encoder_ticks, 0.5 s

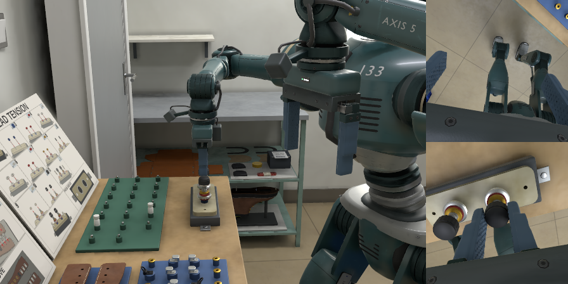R joints 79 82 -85 137 -95 87 -97, 302 -299 98, 0 0 -100, -47 -88 0, 26. L joints 120 54 -90 116 117 -104 66, 359 211 301, 0 0 -100, 0 -100 0, 110. Torso joints 416. Base. Camera 772 729 518, -42 -86 -30, -90 44 -1
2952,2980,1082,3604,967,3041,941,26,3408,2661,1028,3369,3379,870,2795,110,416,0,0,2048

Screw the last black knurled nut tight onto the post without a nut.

2940,2983,1093,3604,967,3038,1528,18,3409,2660,1029,3367,3379,869,2795,110,415,0,0,2048
